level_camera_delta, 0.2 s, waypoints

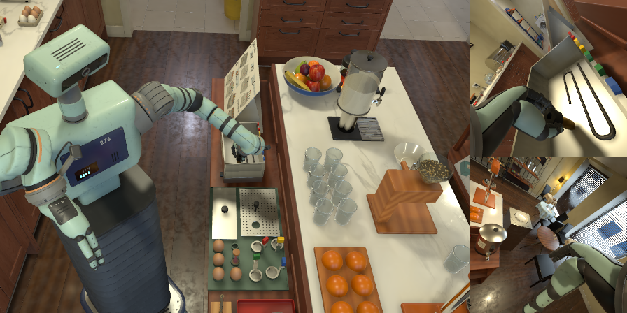R -238 683 388, 0 100 0, 66 0 -75, 81, tips 13 -10 103, 18 89 104, 3 90 105. L 89 1313 1180, -1 100 0, 51 0 -86, 22, tips 14 -21 105, 19 -56 105, 4 -55 105. Base. Camera 1420, 4 74 67, 100 -5 0

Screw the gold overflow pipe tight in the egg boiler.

R499500500500500500500 L500500500500500499503t500502500i500498500m500497500 B500500500
